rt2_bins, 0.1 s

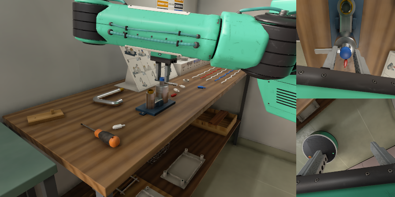R 442 -520 326, 0 0 -100, 0 -100 0, 110. L 526 212 122, 1 0 -100, 97 26 1, 37. Base. Camera -168 676 351, 81 -46 -36, -49 -87 1

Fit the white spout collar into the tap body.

0 128 128 128 128 128 128 0 128 128 134 128 128 128 170 128 128 128
